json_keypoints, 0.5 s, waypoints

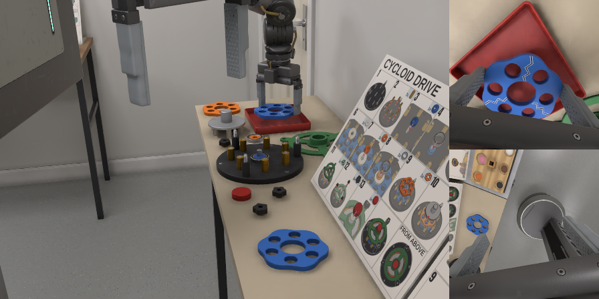R 395 -203 378, 0 0 -100, -66 -76 0, 110. L 457 716 44, 0 0 -100, 82 -58 1, 109. Base. Camera 491 -701 511, -12 91 -38, 99 11 -5
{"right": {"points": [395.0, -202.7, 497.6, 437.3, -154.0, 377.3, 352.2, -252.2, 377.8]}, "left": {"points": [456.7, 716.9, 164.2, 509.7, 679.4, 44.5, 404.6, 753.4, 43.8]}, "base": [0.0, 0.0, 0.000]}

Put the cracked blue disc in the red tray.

{"right": {"points": [394.8, -202.8, 497.6, 437.2, -154.1, 377.4, 352.1, -252.3, 377.8]}, "left": {"points": [456.2, 719.0, 139.5, 505.5, 684.0, 19.8, 407.6, 753.0, 19.2]}}
